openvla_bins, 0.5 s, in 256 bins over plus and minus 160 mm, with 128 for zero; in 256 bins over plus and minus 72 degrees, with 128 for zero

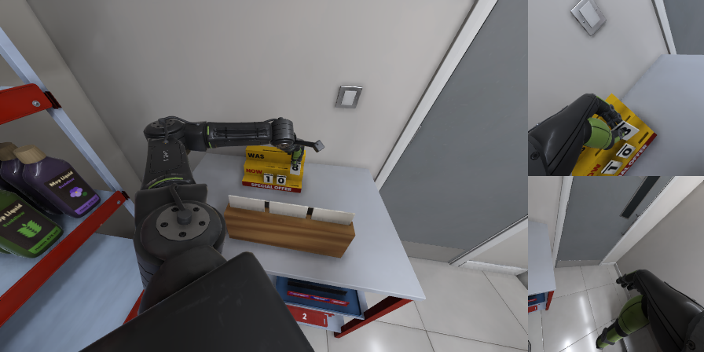R 447 103 3, 0 75 66, 84 -36 41, 96, tips 15 -12 123, 21 106 124, 4 106 125, -13 107 122, -28 104 102. L 123 -52 683, 6 67 74, -46 68 -57, 0, tips 16 -39 124, 24 -54 125, 6 -52 125, -10 -42 56, -22 -42 51. Base. Head 57 41. Camera 580, 0 -75 -66

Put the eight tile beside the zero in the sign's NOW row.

128 128 128 128 128 128 255 128 128 128 128 128 128 128 128 128 128 128 128 128 128 128 134 148 157 128 109 111 1 128 128 128 128 128 128 128 128 128 128 128 128 128 128 128 128 128 128 128 128
